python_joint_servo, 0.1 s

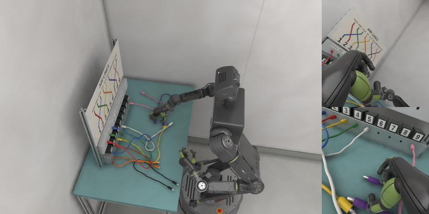R joints 8 37 -28 112 26 -50 45, 465 -155 9, 12 39 -91, 99 0 14, 33, tips 15 14 110, 15 80 111, 7 43 74, -9 40 66, -21 39 59. L joints -48 14 28 134 143 -62 -30, 209 181 250, 8 -99 9, -87 -11 -49, 17, tips 17 -25 106, 17 -69 108, 6 -44 75, -10 -40 66, -21 -39 59. Torso joints 455. Base. Camera 171 1127 1746, 13 -63 -77, -98 -18 -2
right.servo_j([0.139, 0.650, -0.487, 1.955, 0.450, -0.872, 0.779])
right.gripper.move(0.033)
right.move_thumb(0.015, 0.014, 0.110)
right.move_index(0.015, 0.080, 0.111)
right.move_middle(0.007, 0.043, 0.074)
right.move_ring(-0.009, 0.040, 0.066)
right.move_little(-0.021, 0.039, 0.059)
left.servo_j([-0.843, 0.238, 0.497, 2.344, 2.490, -1.084, -0.532])
left.gripper.move(0.017)
left.move_thumb(0.017, -0.025, 0.106)
left.move_index(0.017, -0.069, 0.108)
left.move_middle(0.006, -0.044, 0.075)
left.move_ring(-0.010, -0.040, 0.066)
left.move_little(-0.021, -0.039, 0.059)
torso.move(0.455)
base.move(0.000, 0.000, 0.000)

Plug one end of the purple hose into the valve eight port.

right.servo_j([0.152, 0.678, -0.480, 2.005, 0.485, -0.935, 0.802])
right.gripper.move(0.034)
right.move_thumb(0.014, 0.013, 0.109)
right.move_ring(-0.010, 0.040, 0.066)
left.servo_j([-0.842, 0.238, 0.496, 2.342, 2.490, -1.085, -0.533])
left.move_thumb(0.017, -0.024, 0.106)
